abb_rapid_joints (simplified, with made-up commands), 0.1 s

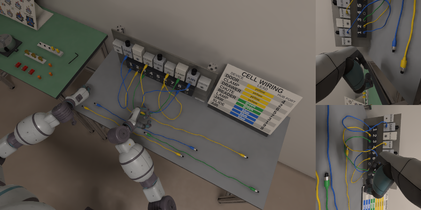R joints 61 13 -48 114 -19 -94 -9, 740 -23 141, 47 -64 -61, 83 55 5, 6, tips 24 39 133, 27 77 136, 9 55 92. L joints 36 55 -17 121 5 -67 -1, 705 464 109, 37 69 -62, -90 42 -8, 6, tips 25 -39 133, 27 -77 136, 9 -55 93. Torso joints 442. Base. Camera 365 -266 1279, 37 20 -91, 46 -89 0
T_ROB_R: MoveAbsJ [61.3,12.7,-47.8,114.0,-19.4,-93.8,-8.6], v10, fine, tool0;
T_ROB_R: g_MoveTo 6.4;
T_ROB_R: Set_thumb [23.9,39.3,133.5];
T_ROB_R: Set_index [26.7,77.4,135.8];
T_ROB_R: Set_middle [8.9,54.7,92.4];
T_ROB_L: MoveAbsJ [36.4,55.3,-16.6,121.3,4.7,-66.8,-0.7], v10, fine, tool0;
T_ROB_L: g_MoveTo 6.2;
T_ROB_L: Set_thumb [24.6,-39.4,133.3];
T_ROB_L: Set_index [26.6,-77.3,135.6];
T_ROB_L: Set_middle [8.7,-54.6,92.7];
Set_torso [441.7];
Set_base [0.0,0.0,0.0];

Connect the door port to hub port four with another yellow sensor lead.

T_ROB_R: MoveAbsJ [57.7,13.9,-46.1,115.8,-25.6,-98.5,-6.2], v300, fine, tool0;
T_ROB_R: g_MoveTo 6.1;
T_ROB_R: Set_thumb [24.0,39.3,133.5];
T_ROB_R: Set_middle [8.9,54.8,91.7];
T_ROB_L: MoveAbsJ [37.5,51.0,-18.4,122.0,-1.6,-74.8,1.4], v200, fine, tool0;
T_ROB_L: g_MoveTo 6.7;
T_ROB_L: Set_thumb [24.6,-39.0,133.3];
T_ROB_L: Set_index [27.3,-77.1,135.5];
T_ROB_L: Set_middle [8.8,-54.8,92.3];
Set_torso [442.7];
